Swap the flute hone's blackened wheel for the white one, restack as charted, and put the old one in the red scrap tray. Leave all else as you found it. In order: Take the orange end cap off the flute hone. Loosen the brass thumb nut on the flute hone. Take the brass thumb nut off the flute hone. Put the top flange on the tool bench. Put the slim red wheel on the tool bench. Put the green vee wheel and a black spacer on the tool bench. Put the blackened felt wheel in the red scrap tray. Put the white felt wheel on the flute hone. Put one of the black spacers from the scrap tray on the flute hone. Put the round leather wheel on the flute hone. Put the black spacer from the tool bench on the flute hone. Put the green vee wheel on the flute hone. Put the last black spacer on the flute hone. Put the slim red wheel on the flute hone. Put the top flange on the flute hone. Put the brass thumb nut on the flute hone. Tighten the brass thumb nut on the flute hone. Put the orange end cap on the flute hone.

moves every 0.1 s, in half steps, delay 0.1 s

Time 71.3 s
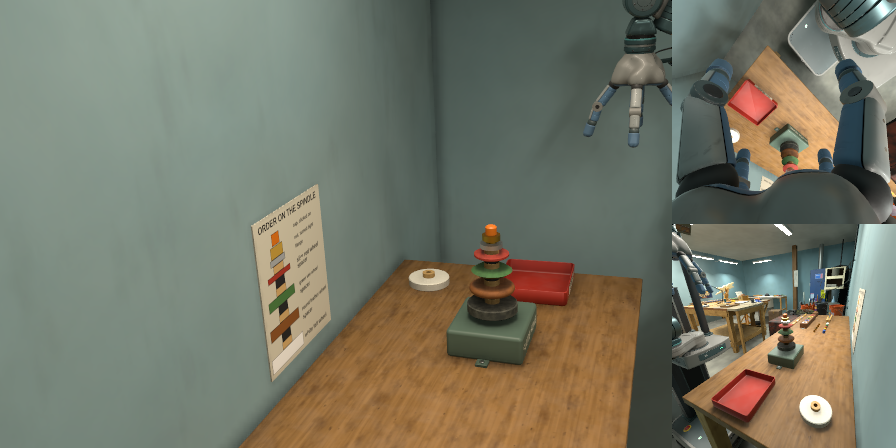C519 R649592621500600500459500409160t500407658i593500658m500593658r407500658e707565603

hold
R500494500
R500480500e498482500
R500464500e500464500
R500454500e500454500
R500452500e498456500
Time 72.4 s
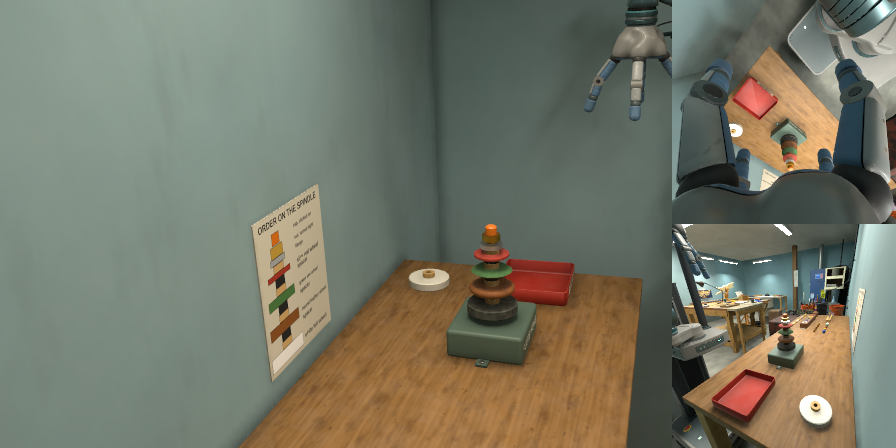C519 R649579621500600500459500409160t500407658i593500658m500593658r407500658e708551603

hold
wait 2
R491502498
R476508493500504500500
R456516490500508500500
R436524482500510500500e456500496
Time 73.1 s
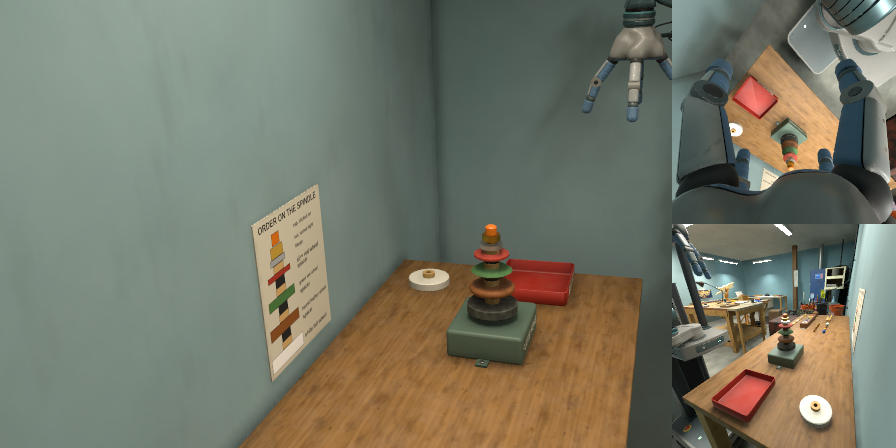C519 R647579620500600500458500409160t500407658i593500658m500593658r407500658e706551603

R420532474500512500500e442500489
R405540463500514500500e433500485
R398544451500516500500e427500480
R395550439500518502500e423500471
R394554427500520502500e423500463
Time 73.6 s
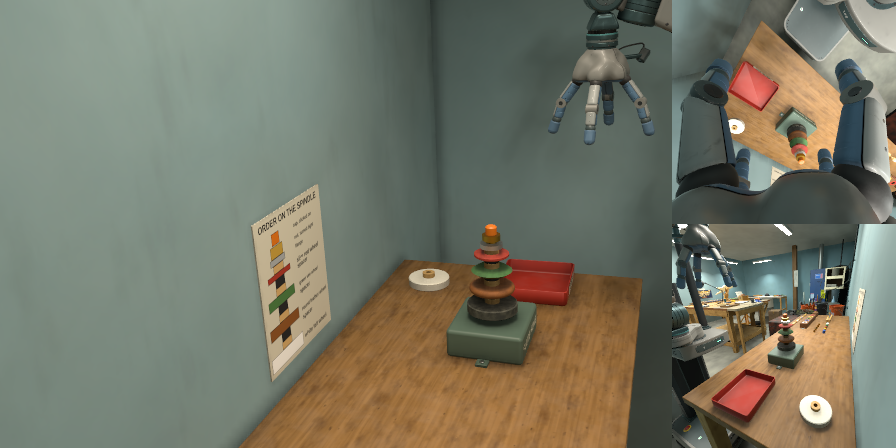C519 R625588612501600500447500415160t500407658i593500658m500593658r407500658e690551601

R398556418500520502500e424500457
R407556413500518502500e429500451
R420554408500518502500e436502447
R435550409500518502500e446502447
R447546416500514502500e455502451
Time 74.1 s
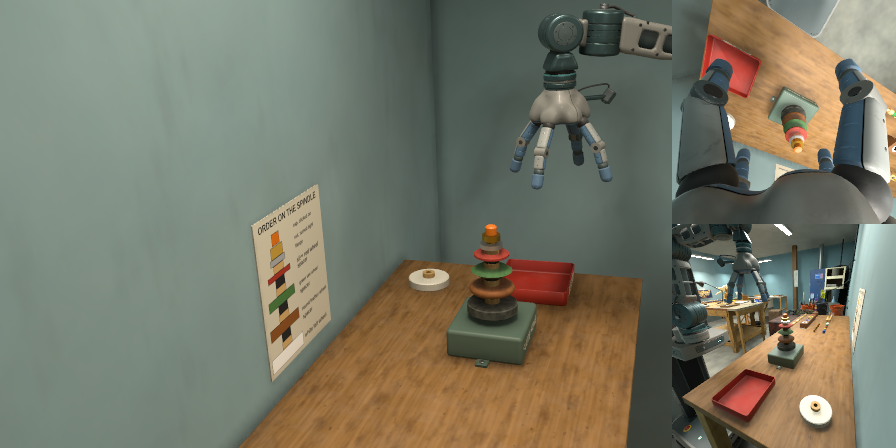C519 R601602593501600500434500425160t500407658i593500658m500593658r407500658e669552589

R460540427500512502500e465500455
R471532441500510502500e475500463
R481520457500508502500e483500473
R490510476e492500485
Re497500495
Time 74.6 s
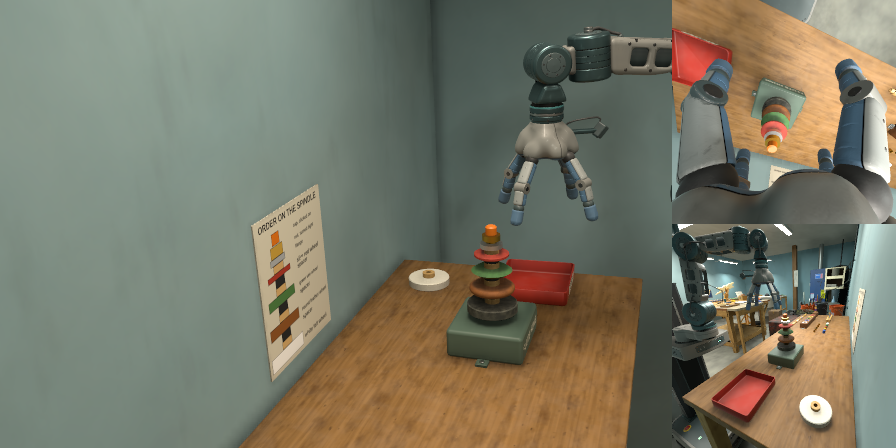C519 R589613572500600501425500434160t500407658i593500658m500593658r407500658e660552578

R500502500
hold
hold
Rt500506500i494500500m500494500r506500500
Rt500512500i488500500m500488500r512500500
Rt500512500
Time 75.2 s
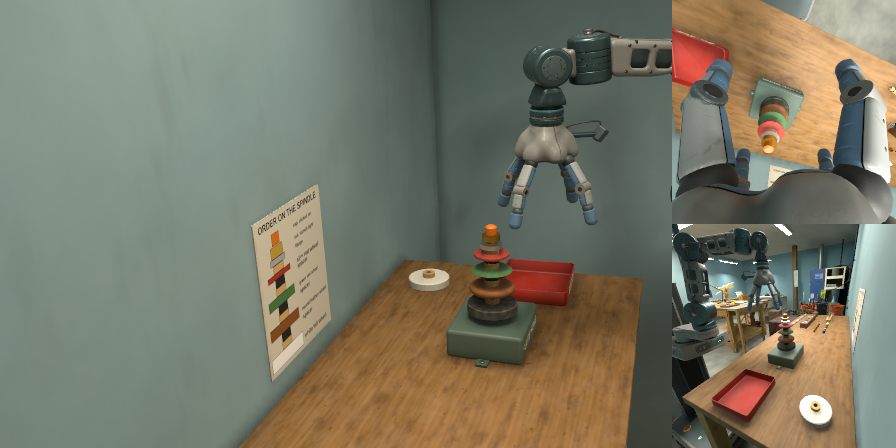C519 R588614571500600500425500434160t500407658i593500658m500593658r407500658e660552577

Rt500511499i489500499m500489499r511500499
Rt500511500i489500500m500489500r511500500
Rt500511500i489500500m500489500r511500500
Rt500512500i488500500m500488500r512500500
Rt500511500i489500500m500489500r511500500
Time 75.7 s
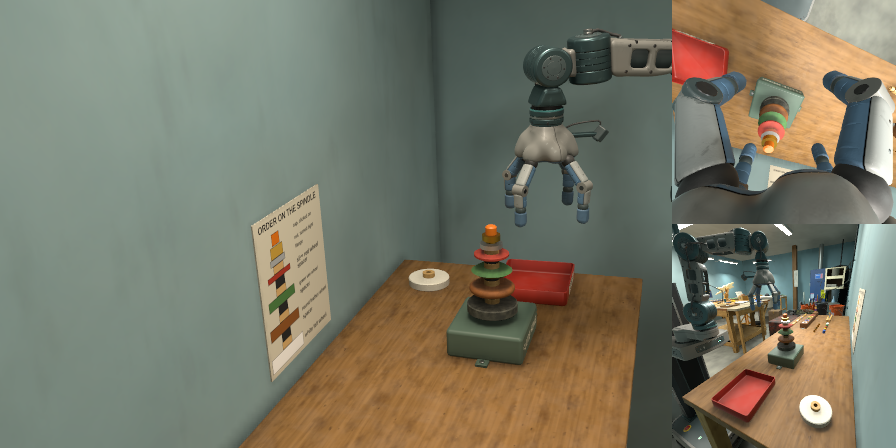C519 R588614571500600500425500434128t500427658i575500658m500575658r425500658e660552577

Rt500511500i489500500m500489500r511500500
Rt500512500i489500500m500489500r511500500
Rt500512500i489500500m500489500r511500500
Rt500512500i488500500m500488500r512500500
Rt500512500i488500500m500488500r512500500
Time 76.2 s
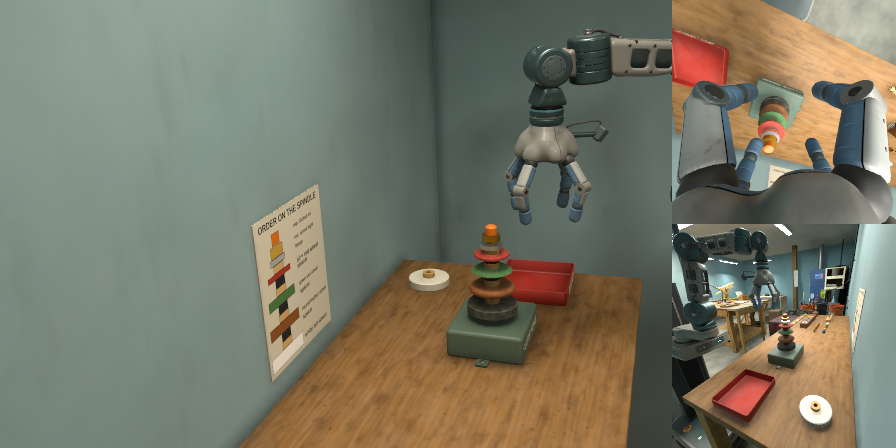C519 R588614571500600500425500434095t500445658i559500658m500559658r441500658e660552577

Rt500512500i488500500m500488500r512500500
Rt500512500i488500500m500488500r512500500
Rt500513500i487500500m500487500r513500500
Rt500512500i487500500m500487500r513500500
Rt500506500i487500500m500487500r513500500
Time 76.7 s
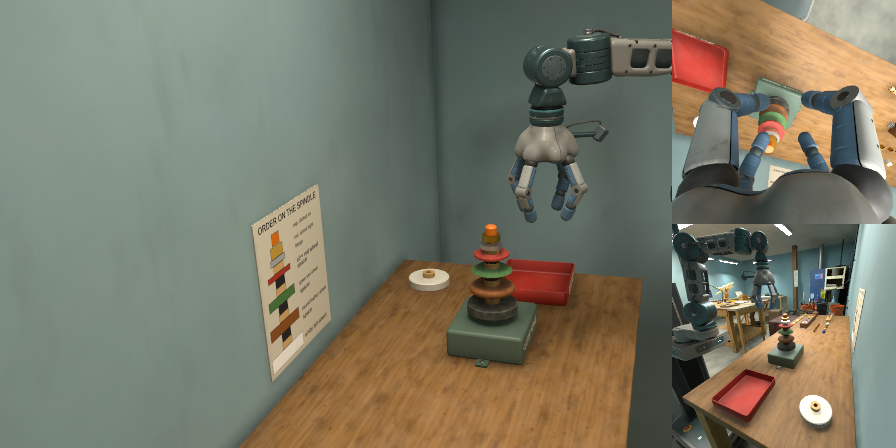C519 R588614571500600500425500434059t500463658i542500658m500542658r458500658e660552577

Rt500504500i494500500m500494500r506500500
hold
Rt500507498i491500497m500491497r509500497
Rt500501500i497500500m500497500r503500500
Ri498500500m500498500r502500500
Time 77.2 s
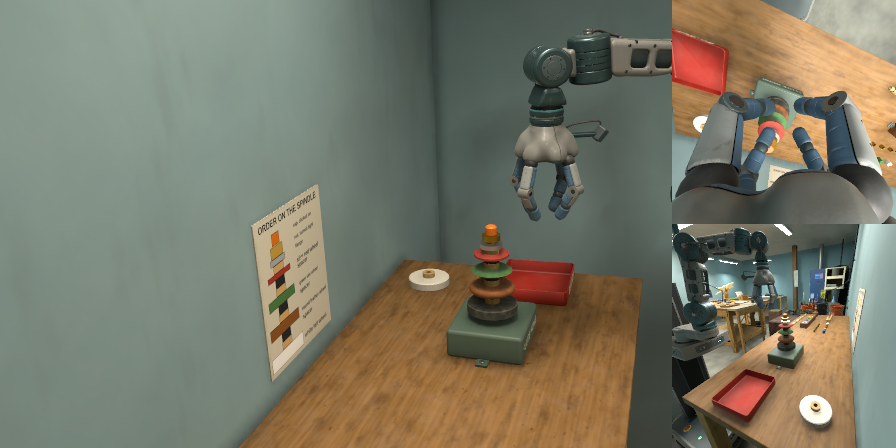C519 R588614571500600500425500434039t500472657i530500658m500530658r470500658e660552577

hold
hold
B504500500
B516500500
B532500500
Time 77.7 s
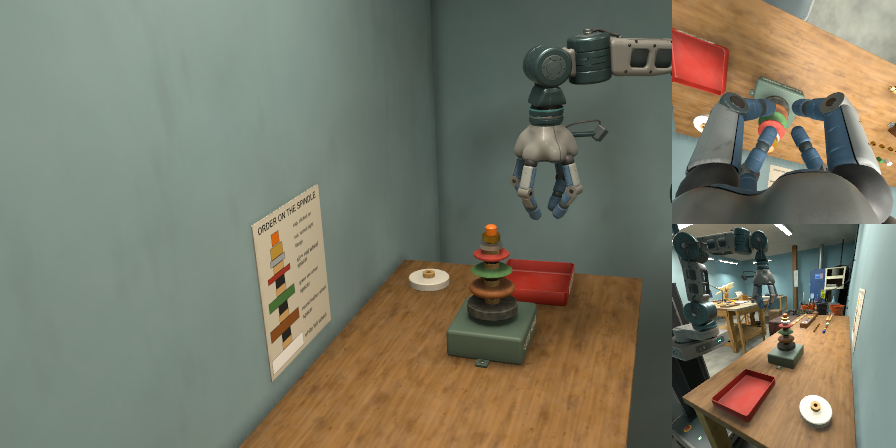C519 R587613572500600501425500434037t500472658i528500657m500528657r472500657e659552578

B543500500
B546500500
B541500500
B529500500
B512500500
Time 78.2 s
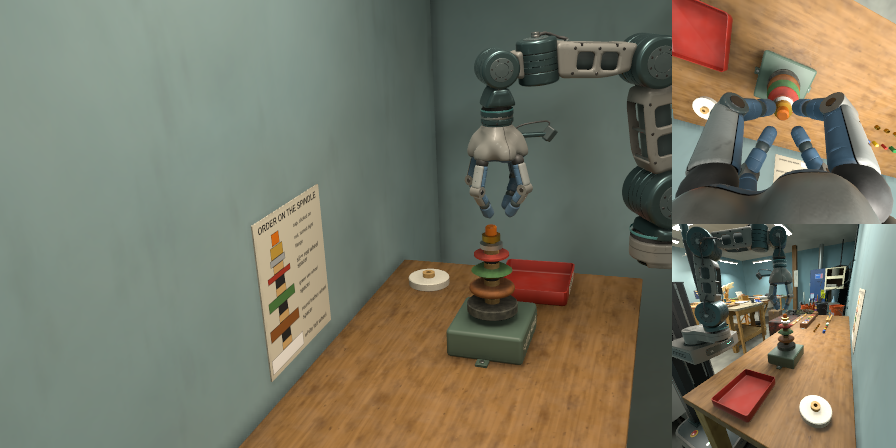C519 R566614581500600500425500434037t500472658i528500657m500528657r472500657e640552586

hold
hold
hold
hold
hold
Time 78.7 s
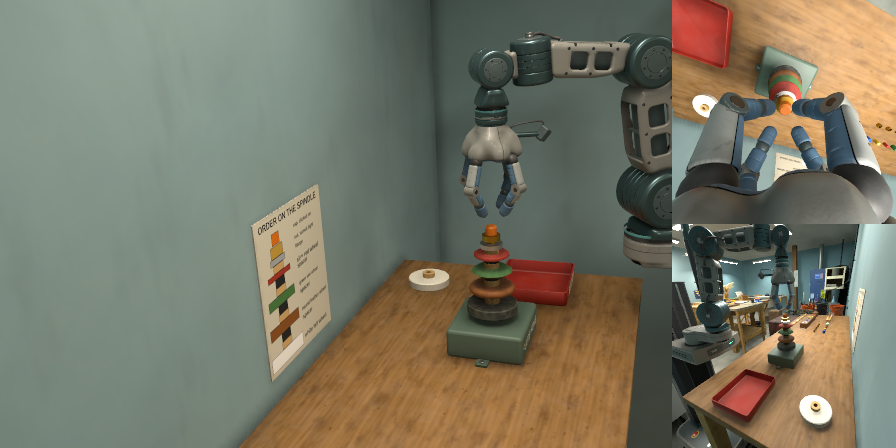C519 R565614581500600500425500434037t500472658i528500657m500528657r472500657e637552588

hold
hold
R498520499
R498538499
R498546499500498500500
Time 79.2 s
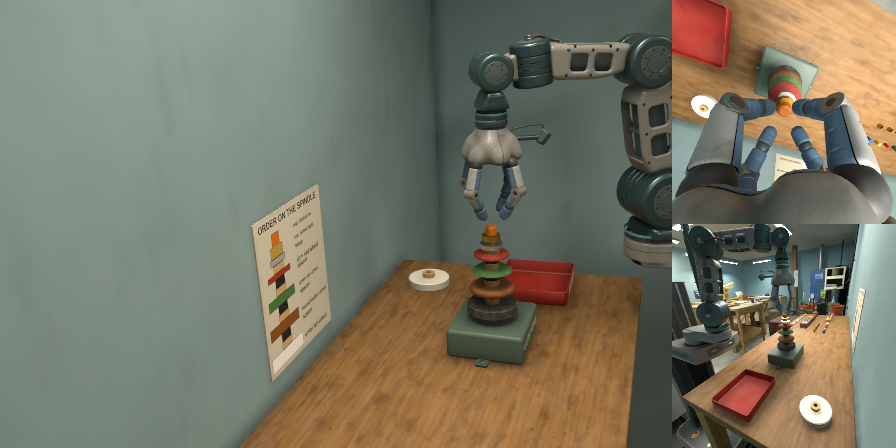C519 R565617581500600501425500434037t500472658i528500657m500528657r472500657e637552588

R498540500
R500524500
hold
R500500500
hold
hold
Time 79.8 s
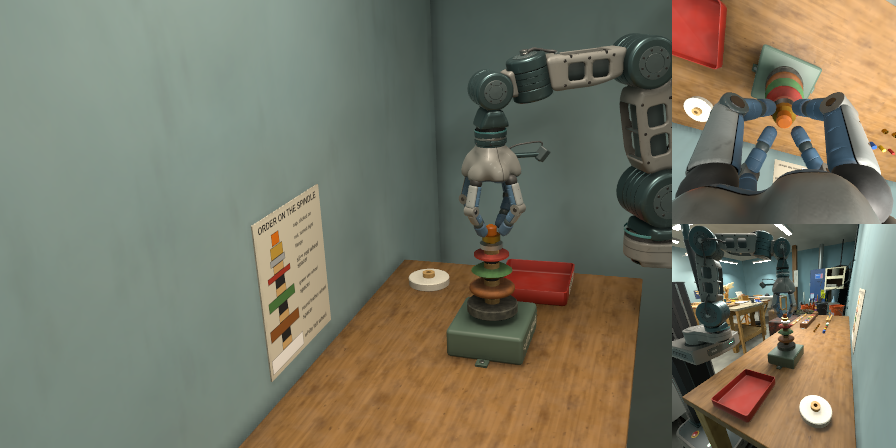C519 R565624581500600500425500433037t500472658i528500657m500528657r472500657e637552588

Rt500512500i488500500m500488500r512500500
hold
Rt500505498i493500498m500493498r507500498
Rt500518490i473500485m500473485r527500485
Rt500526483i462500472m500461471r539500472
Rt500531478i455500461m500454461r546500461
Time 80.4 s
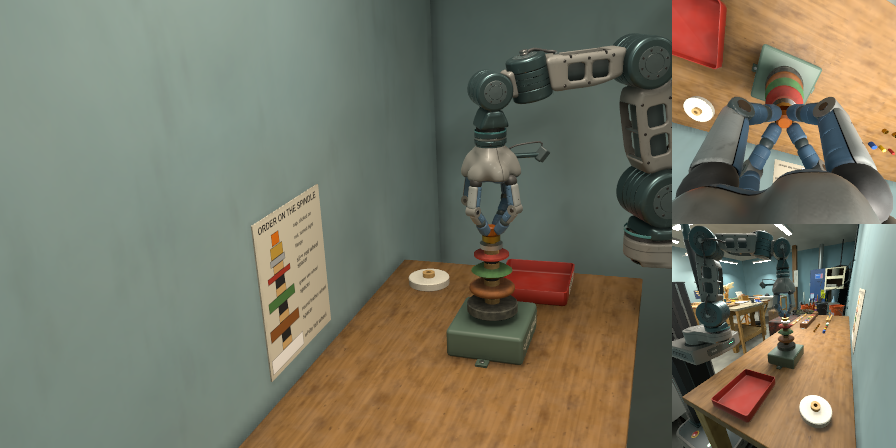C519 R565624581500600500425500433016t500483656i517500656m500518656r482500656e637552588

R500486500t500535472i450500450m500449449r550500450
R500466500t500536471i450500448m500449447r551500448
R502452500t500535472i450500448
R502452500m500448447
R499466513500506500500
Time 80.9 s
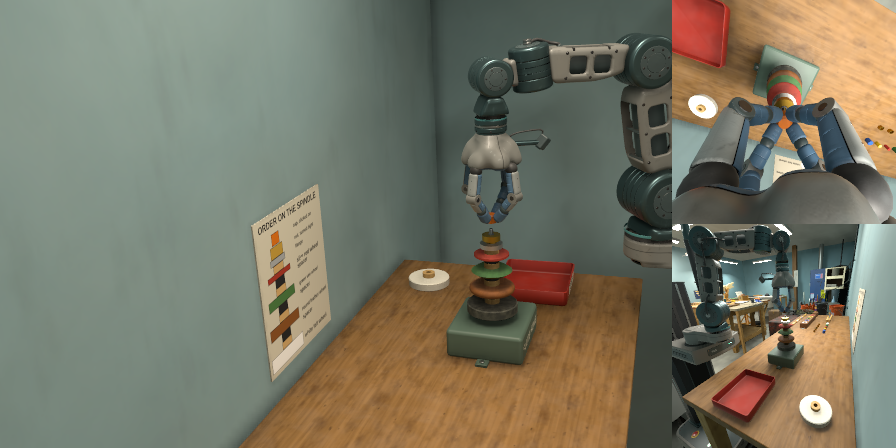C519 R565616581499600500425500434014t500484655i516500656m500517656r483500656e637552588

R495486532500518500500
R494510553500532500500
R492530570500542500500
R493546574500546500500
R492558570500548500500
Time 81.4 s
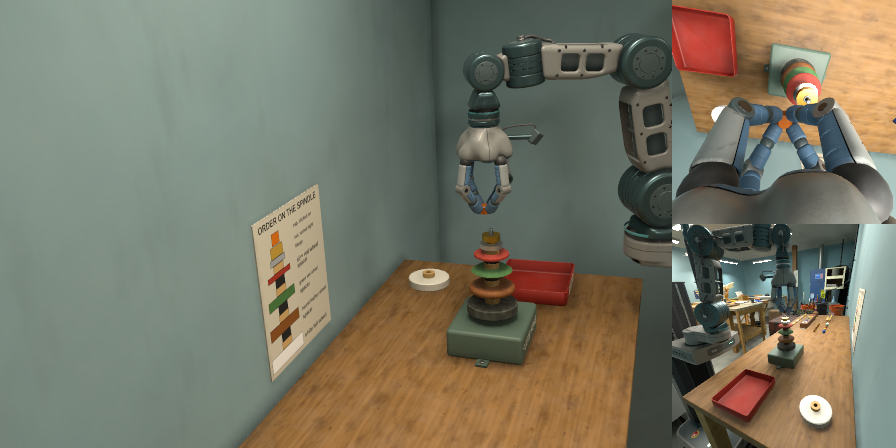C519 R564617593500600500411500455014t500484655i516500656m500517656r483500656e636552590

R492566562500550500500
R495570555500550500500
R496574550500548500500
R494578545500548502500
R495580540500550502500
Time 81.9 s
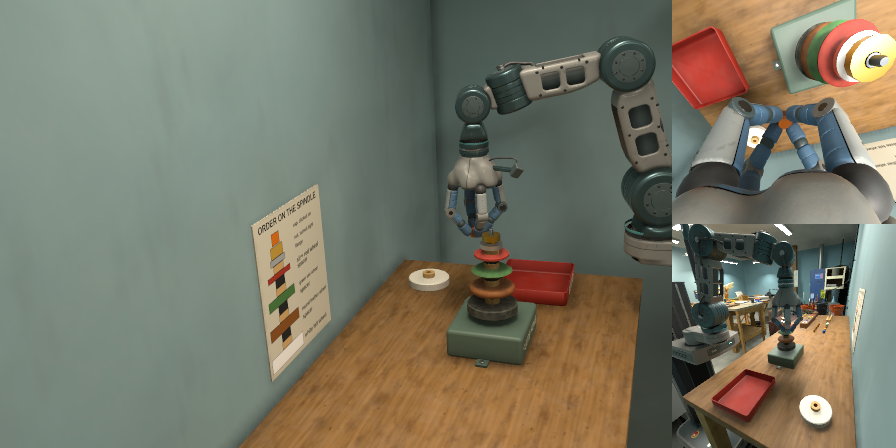C519 R562636609501600500400501499014t500484655i516500656m500517656r483500656e631554595

R497582538502550500500
R498584533502548500500
R497584530500548502500
R498584525500548502500
R499586523500550502500
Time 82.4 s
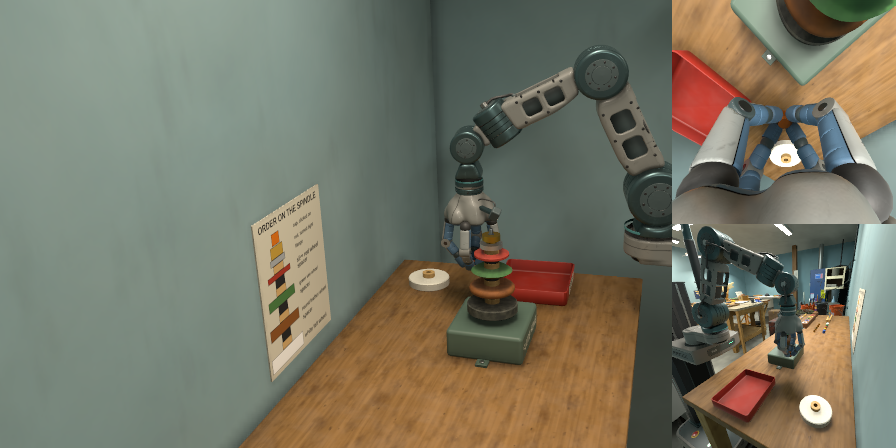C519 R561657617501600500408501539014t500484655i516500656m500517656r483500656e622557600

R496586519500548502500t500535473m500448446r551501447
R498586517500546500500
R499574513500538500500
R499554506500522502500
R500530500500508502500
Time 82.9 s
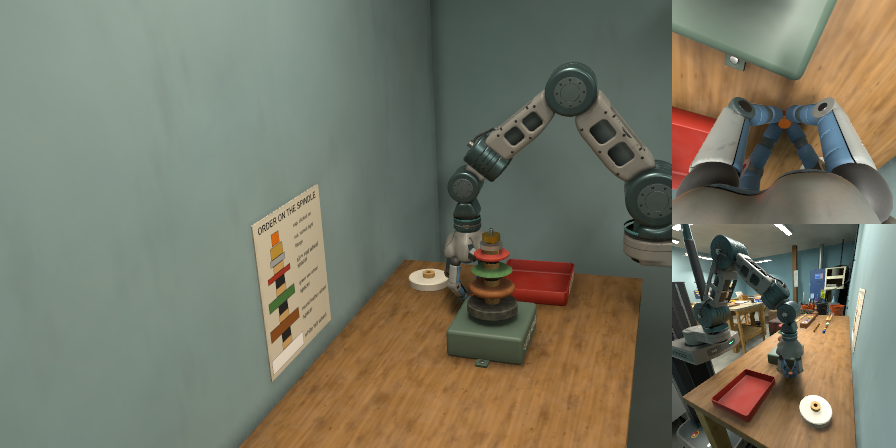C519 R561681622501600500434501575014t500484655i516500656m500517656r483500656e610565605

hold
R500502500
R500500500500500500500
hold
Rt500519489i469501479m500468478r532501478
Rt500499500i500500499m500499500r500500499
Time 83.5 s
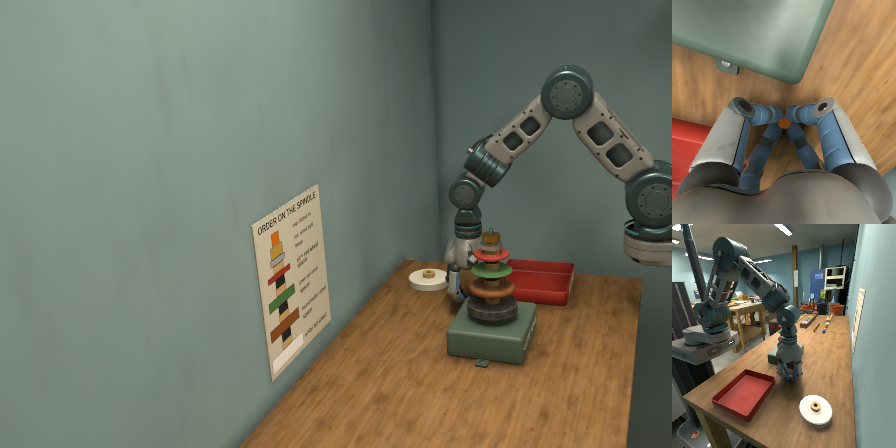C519 R561683622500600500436500577014t500484655i516500656m500517656r483500656e608566605

Rt500498500i502500500m500502500r498500500
Rt500496500i504500500m500504500r496500500
R500490500t500489500i511500500m500511499r489500500
R500470500t500483501i517500500m500517500r483500500
R501452498500508500500t500487502i514500501m500513501r486500501
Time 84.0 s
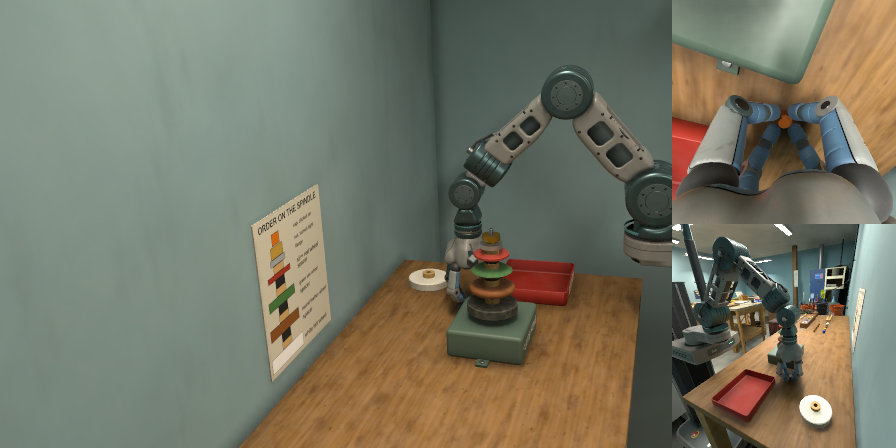C519 R561682622500600500436500577024t500479655i521500656m500522657r478500656e608566605

R502440489500522500500i508500501m500507501r493500501
R502430481500536500500i502500501
R502414473500548500500
R504404466500556500500
R503402462500558498500
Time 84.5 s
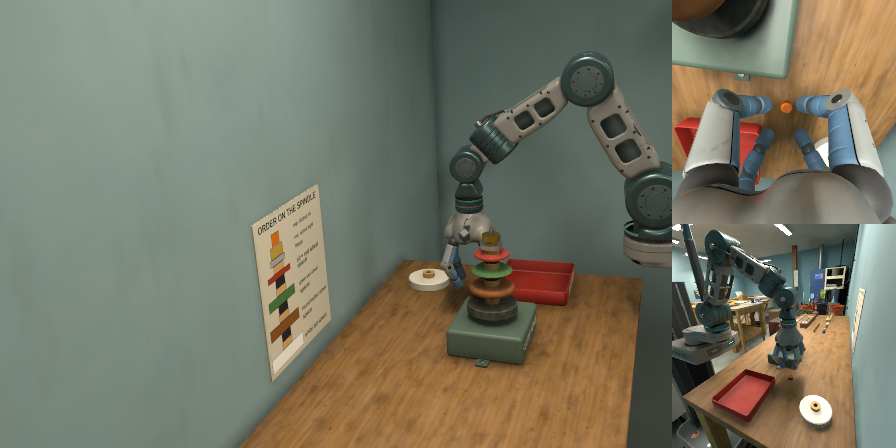C519 R561665619500600500457500590050t500466657i535500657m500534657r466500657e617559599

R504404458500558498500
R504406456500558498500
R505406452500558500500
R504410448500558500500
R505414443500558498500
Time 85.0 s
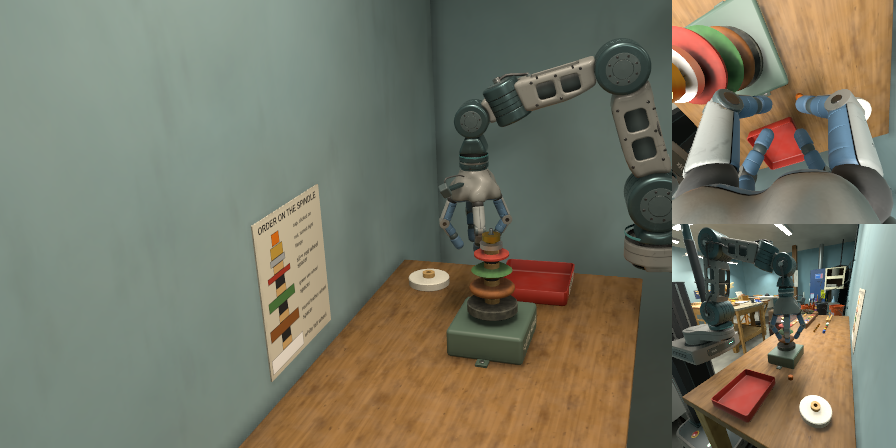C519 R562639607500600500509500600050t500466657i534500657m500535657r466500657e629553588

R505418437498558499500
R507430426498558499500
R509446418500556498500
R507470424500550500500
R505500445500538500500
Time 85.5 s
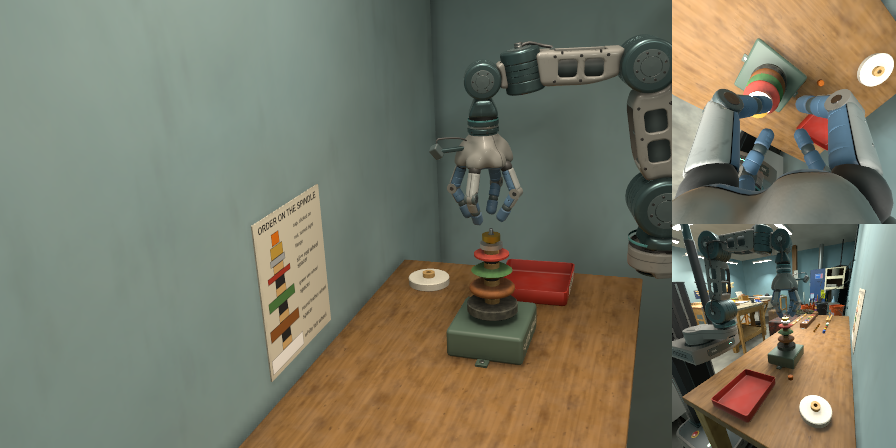C519 R564619589500600500559500581050t500466657i534500657m500535657r466500657e635552577

R503522468500536498500
R501538487500546498500
R500542498500550500500
R500538502500544502500
R500526502500532500500
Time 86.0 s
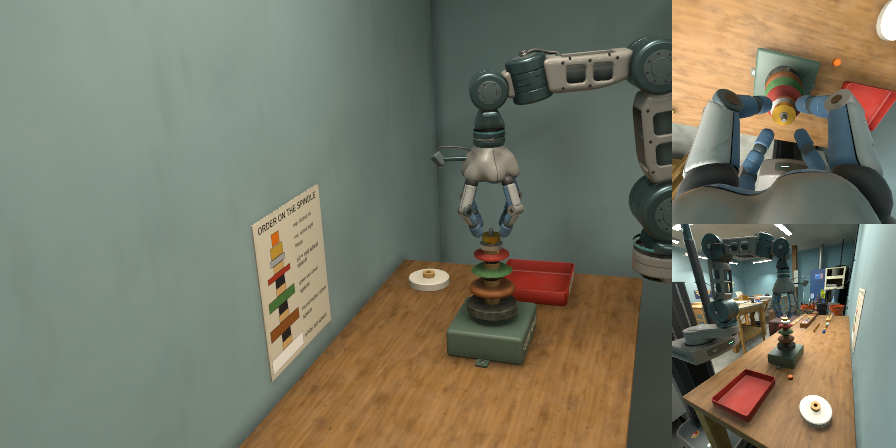C519 R565625581500600500586500551050t500466657i534500657m500535657r466500657e635552571

R500512500
hold
hold
Rt500505500i494500500m500494500r506500500
Rt500511500i488500500m500488500r512500500
Rt500512500i488500500m500488500r512500500
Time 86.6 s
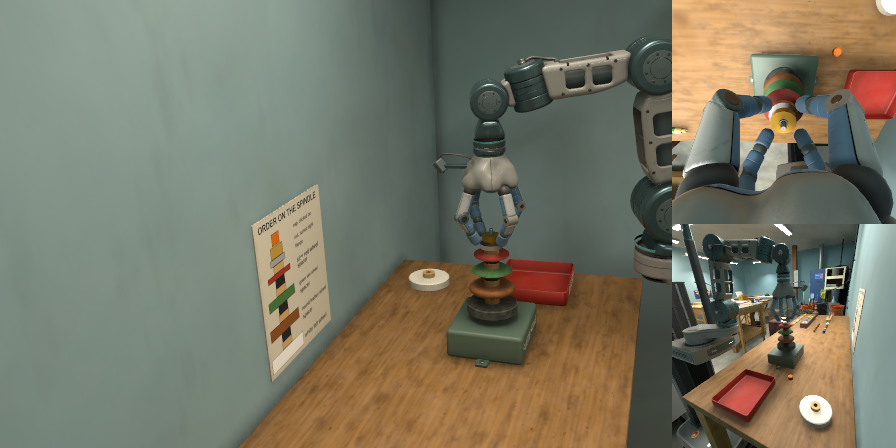C519 R565628581501600500593500538048t500466657i534500657m500534657r467500657e635552570

Rt500505498i492500497m500492497r508500497
Rt500517491i473500485m500473485r528500484
Rt500527483i460500471m500459471r542500470
R500498500500492502500t500527484i460500472
R500496500500454502500t500529482i458500468m500457468r544500467
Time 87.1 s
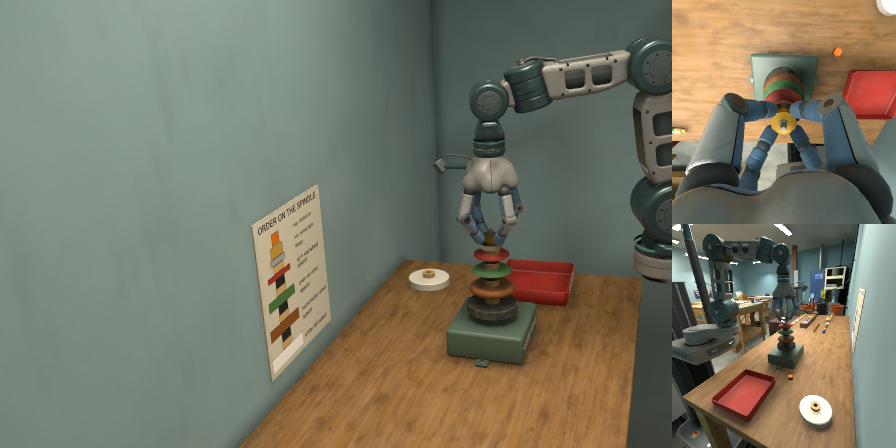C519 R565628581501600500592500538029t500476656i524500656m500524656r475500657e635552570

R500496500500412500500t500532479i454500462m500453461r548500460
R500496500500388500500t500535475i450500455m500449454r552500453
R502496501500384500500t500536474i448500452m500448451r553500450
R502496501500384500500
R502496501500384500500
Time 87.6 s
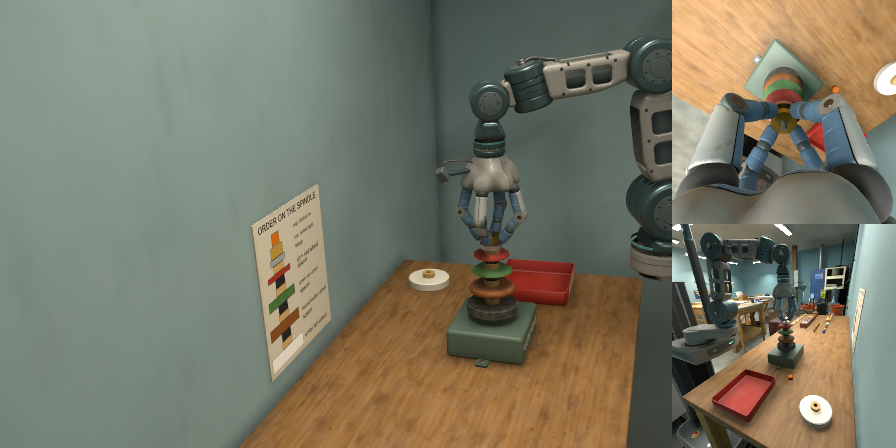C519 R565628581500600500541500591028t500476655i523500656m500524656r476500656e635552574

R502496501498384500500e501500531
R500496502498386499500
R500496502500386498500
R502496501500386500500
R502496501500384500500
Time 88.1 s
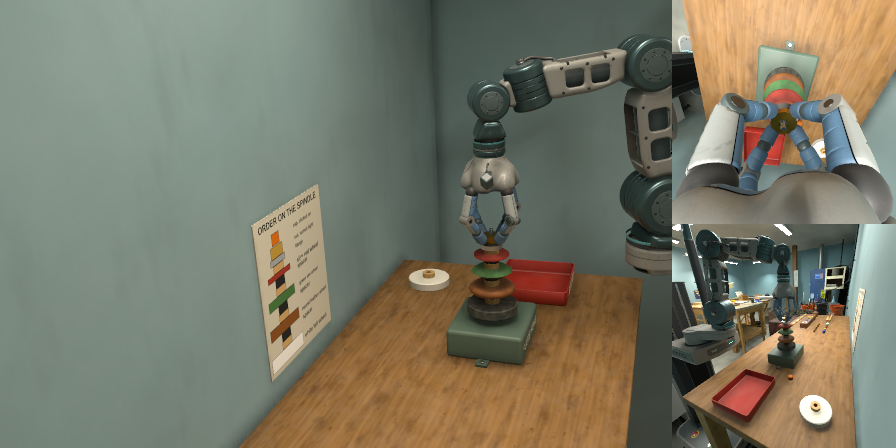C519 R565628581501600500449500586028t500476655i523500656m500524656r476500656e635552580

R500496502500384500500
R500496502500386498500
R500496502500386498500
R500496502500386500500
R500496502500386500500
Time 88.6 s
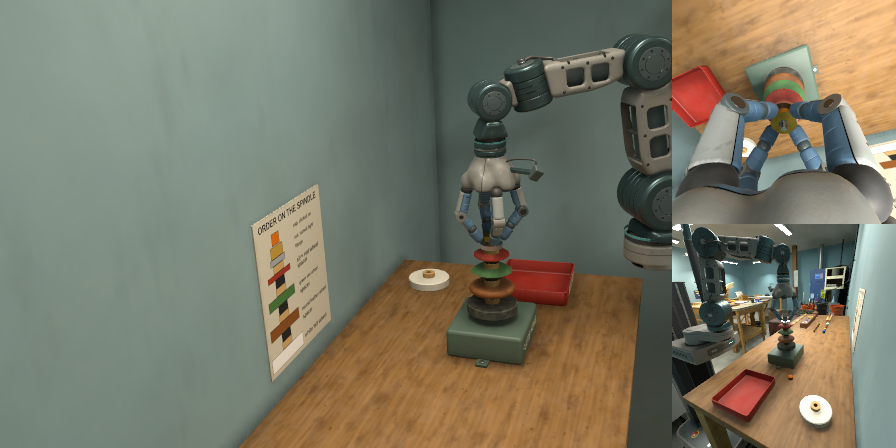C519 R565628581500600501401500487028t500476655i523500656m500524656r476500656e636552585

R500496502500386500500
R500496502502386500500
R500496502502384500500
R500496502500384500500
R500496502500386500500
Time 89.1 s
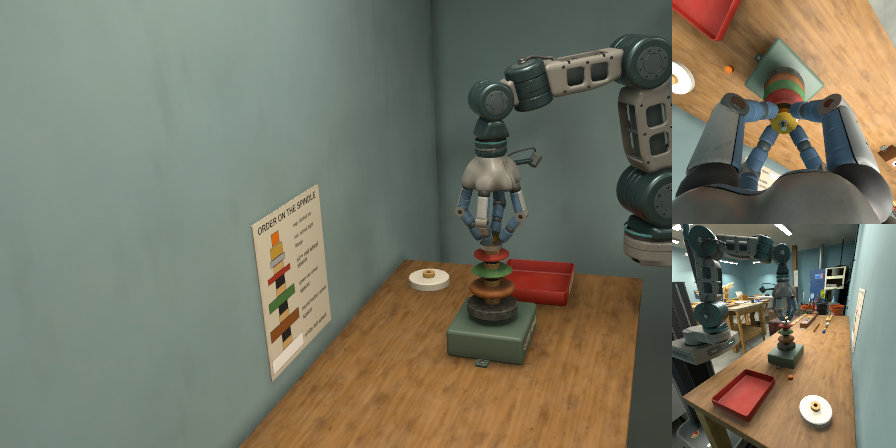C519 R565628581500600500464500407028t500477655i523500656m500524656r476500656e636552590

R500496500502386500500
R500496500502386500500
R500496500500386502500
R500496500500384502500
R500496500500392500500
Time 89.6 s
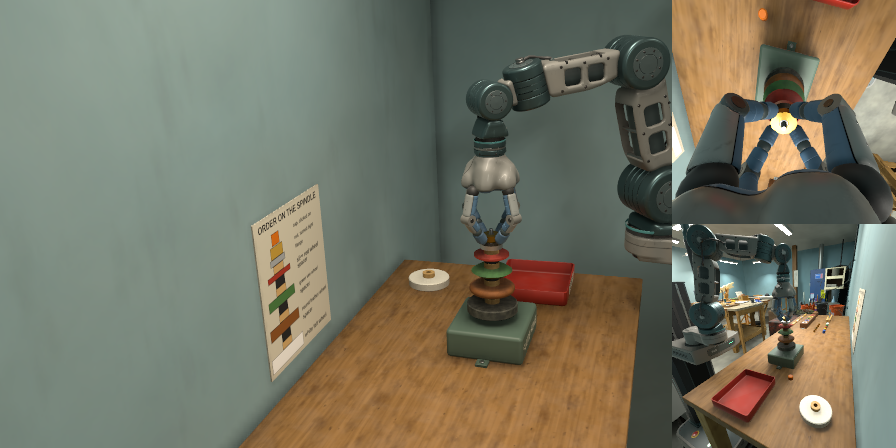C519 R565628581500600500563500423028t500477655i523500656m500524656r476500656e635553593

R500496500500432500500
hold
R500496500500496502500t500534477i450500455m499449454r551500453
Rt500530482i455500464m499454463r547500462
Rt500525486i460500471m499459470r542500469
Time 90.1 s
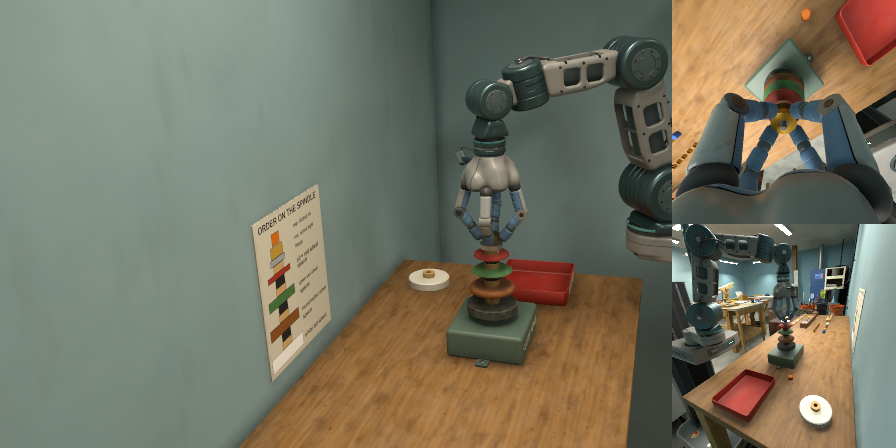C519 R565628581500600499593500464028t500477655i523500656m500524656r476500656e635553595

Rt500519490i468500480m499467480r534500479
Rt500507497i488500495m500488495r513500495
R500496500t500499500i501500500m500501500r499500500
Rt500497500i503500500m500503500r497500500
R500498500500508500500i503500499m500503499r497500499
R500498500500548500500
R502500500500592500500t500499500
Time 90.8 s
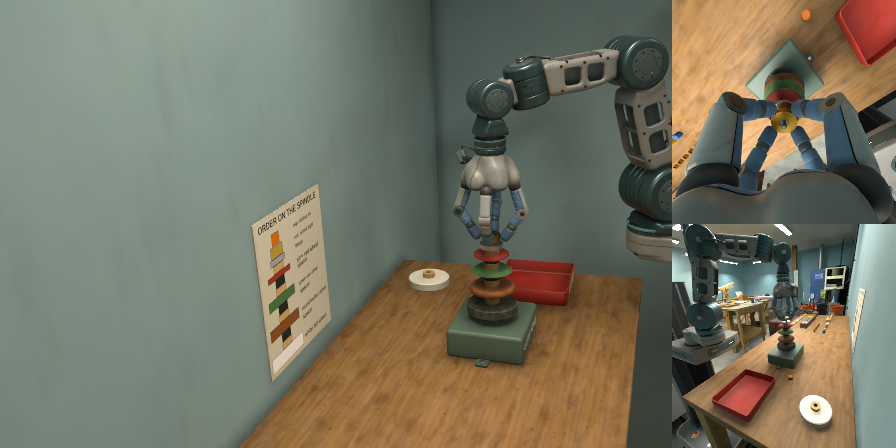C519 R565628581500600499593500462035t500473656i527500657m500527657r473500657e635553594

R502500500500614500500t500500499i502500500m500501500r498500500
R500500500500620500500t500498501i503500501m500503501r498500501
R500500500500620500500t500498501r498500501
R500500500500618500500t500497502i503500501r498500501
R500500500500618500500t500497501i502500501m500502501
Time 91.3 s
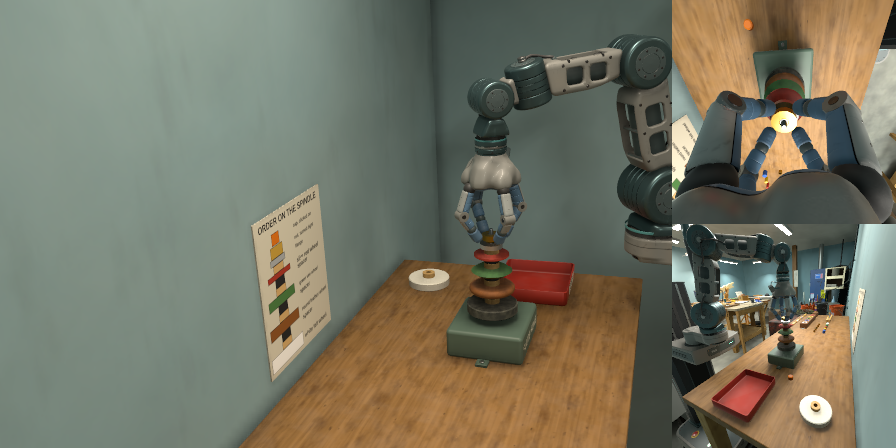C519 R565627581499600500530500405038t500472656i529500656m500529656r471500657e636553592

R500500500500618500500
R500500500498618500500r499500500
R500500500498618500500r499500500
R500500500500618498500r499500500
R500500500500620498500
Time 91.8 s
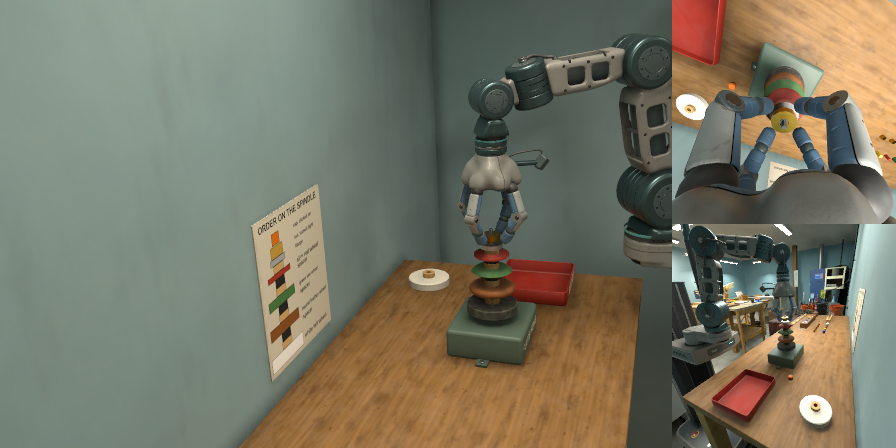C519 R565628581499600500429500430044t500468657i531500657m500531657r469500657e636552588

R500500500500620500500
R500500502500618500500
R500500500500618500500
R500500500500618500500
R500500500500618500500
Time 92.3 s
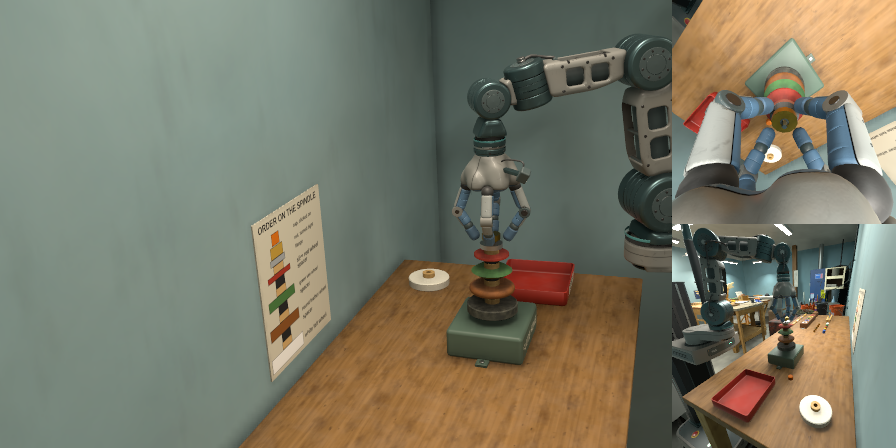C519 R565628581501600500409500542044t500468657i531500657m500531657r468500657e636552582

R500500500500618500500
R500500500500618500500
R500498500500618502500
R500498500500618502500
R500500500500618500500
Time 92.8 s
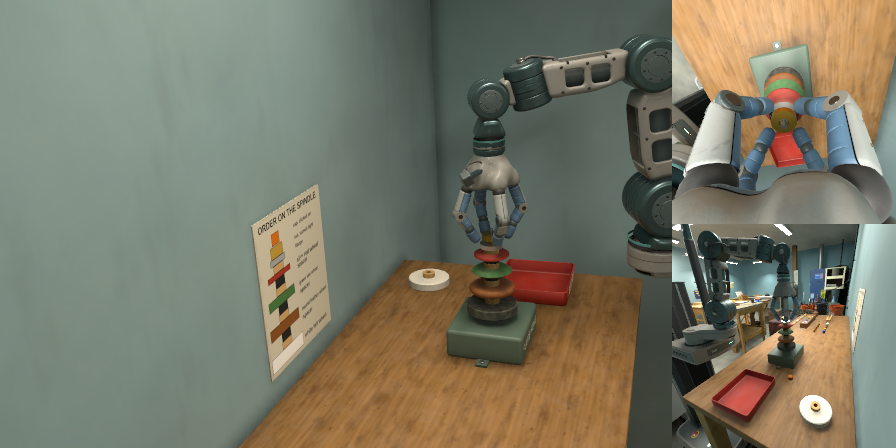C519 R565628581501600500496500600044t500468657i531500657m500531657r468500657e635552577

R500500500500618500500
R500500500500610500500
R500500500500570500500
R500500500500526500500
hold
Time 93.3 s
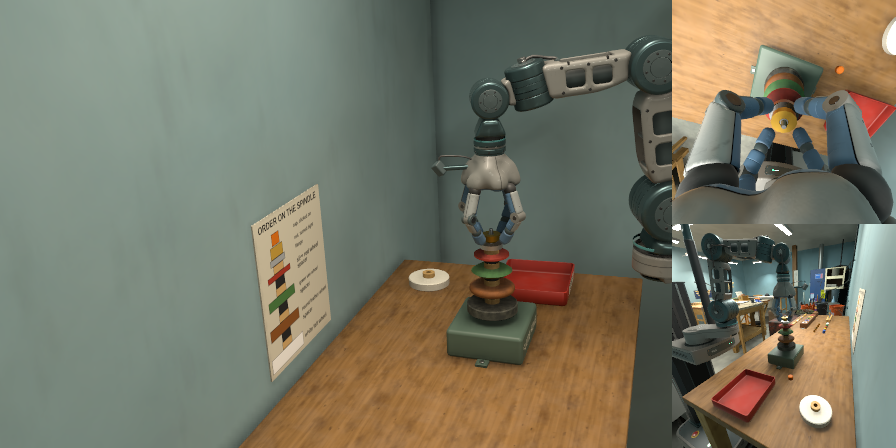C519 R565628581500600499579500561044t500468657i531500657m500531657r468500657e635552572

hold
Rt500504500i495500500m500495500r505500500
hold
Rt500504500m500495500
R500500500500492500500t500504500i496500500m500496500r504500500
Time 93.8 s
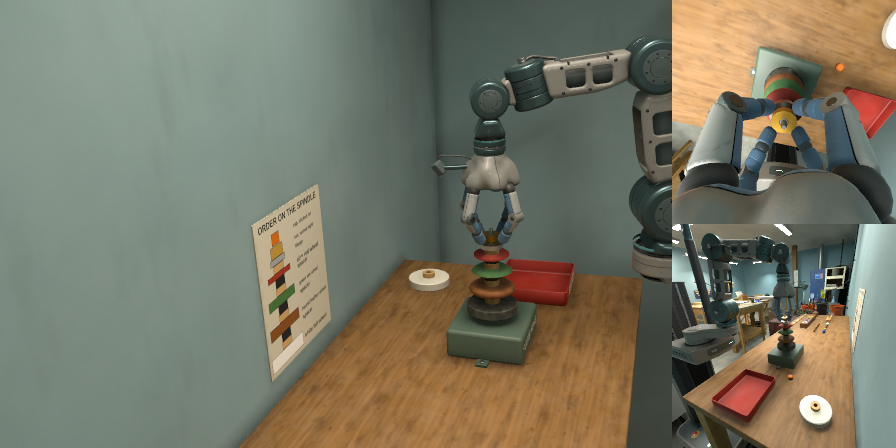C519 R565628581500600499580500560037t500472657i528500657m500528657r472500657e635552571

R500500500500452500500t500502499i495500498m500495498r505500498
R500500500500406500500t500509496i485500493m500485493r515500493e502500524
R500498502500386500500t500516492i474500486m500474486r525500486
R500498502500382500500t500519490i469500482m500469482r530500483
R500498500500382500500i470500483
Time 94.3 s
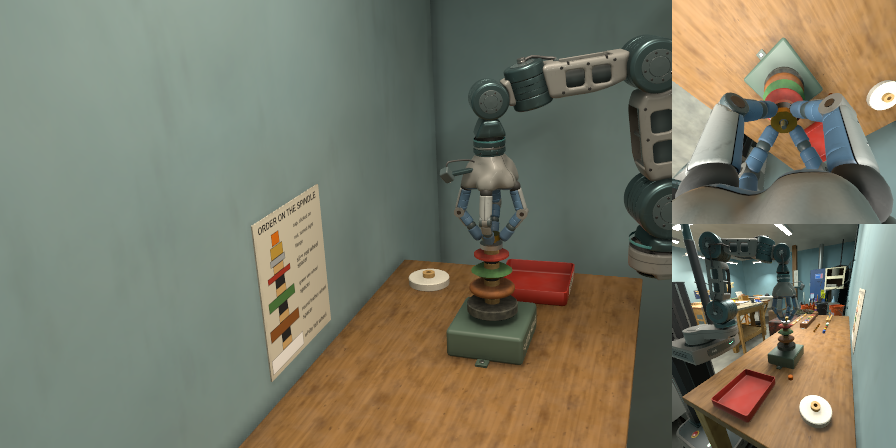C519 R565628581501600500525500597030t500475656i525500656m500524656r476500656e635552575

R500496500500380500500
R500496500500380500500
R500496500500382500500t500517492
R500496500500382500500
R500496500500382500500
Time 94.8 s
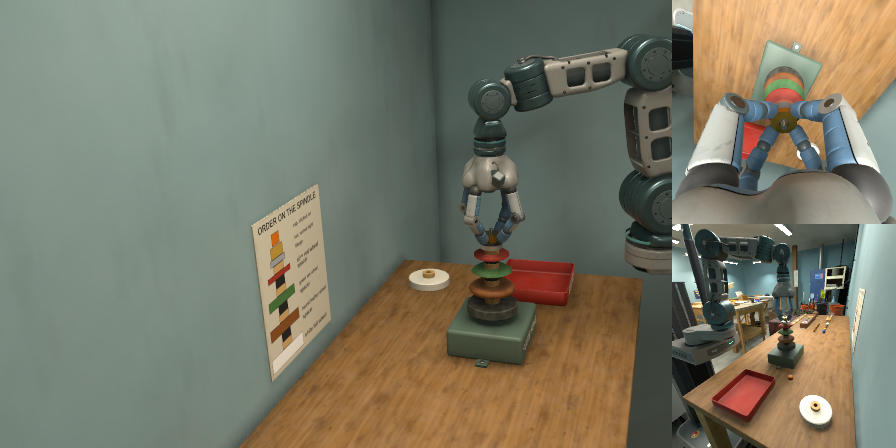C519 R565628581500600501425500566029t500476655i524500656m500524656r476500656e636552581

R500496500500382500500
R500496500500382498500
R500496500500380498500
R500498500500380500500
R502496500500382500500
